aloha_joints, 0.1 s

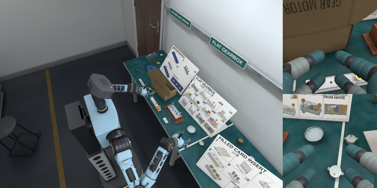R joints -9 51 8 135 39 -64 112, 497 -289 155, 79 14 -60, 18 -98 0, 39, tips 19 -28 131, 19 28 131, -19 28 131, -19 -28 131. L joints -1 49 -18 133 15 -59 129, 505 219 98, 81 -13 -57, -16 -99 0, 12, tips 19 14 131, 19 -15 131, -19 -14 131, -19 15 131. Torso joints 662. Base. Camera 52 -655 1259, 24 60 -76, 91 -42 -4
[-0.022, 0.855, -0.315, 2.316, 0.260, -1.031, 2.252, 0.11, 0.019, 0.014, 0.131, 0.019, -0.015, 0.131, -0.019, -0.014, 0.131, -0.019, 0.015, 0.131, -0.165, 0.883, 0.144, 2.360, 0.684, -1.121, 1.960, 0.35, 0.019, -0.028, 0.131, 0.019, 0.028, 0.131, -0.019, 0.028, 0.131, -0.019, -0.028, 0.131, 0.662, 0.000, 0.000, 0.000]

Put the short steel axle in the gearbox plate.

[-0.064, 0.881, -0.305, 2.175, 0.307, -0.864, 2.195, 0.11, 0.019, 0.014, 0.131, 0.019, -0.014, 0.131, -0.019, -0.014, 0.131, -0.019, 0.014, 0.131, -0.164, 0.883, 0.142, 2.359, 0.682, -1.123, 1.961, 0.35, 0.019, -0.028, 0.131, 0.019, 0.028, 0.131, -0.019, 0.028, 0.131, -0.019, -0.028, 0.131, 0.663, 0.000, 0.000, 0.000]
